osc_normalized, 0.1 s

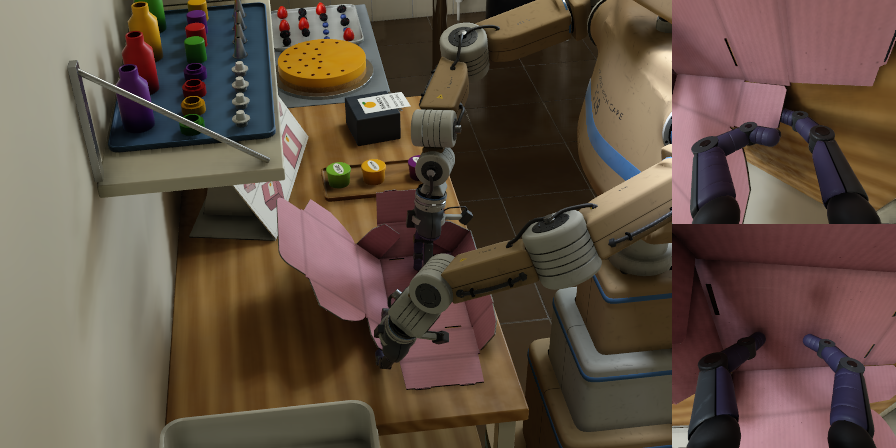R 432 -29 23, 14 12 -98, -1 99 12, 44, tips 0 -30 146, 0 30 147. L 539 192 26, 20 -51 -84, 13 86 -49, 0, tips 0 0 146, 0 -12 108. Base. Camera 660 1454 1237, -4 -81 -59, -99 9 -6

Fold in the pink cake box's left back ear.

[0.000, 0.000, 0.000, 0.000, 0.000, 0.000, 0.20, 0.000, 0.000, 0.000, 0.000, 0.000, 0.000, -0.085, -0.035, 0.058, 0.000, 0.000, 0.000, 1.00, 0.000, 0.000, 0.000, 0.000, 0.000, 0.000, 0.000, 0.000, 0.000]
